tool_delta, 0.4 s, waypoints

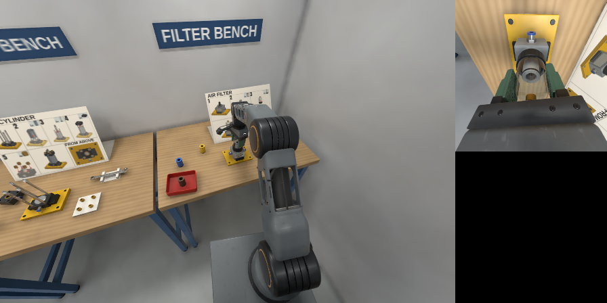R 56 543 599, 1 100 0, -50 1 86, 50. Camera 659, 0 72 69, 100 0 0

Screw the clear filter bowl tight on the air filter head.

R499499499499501554491
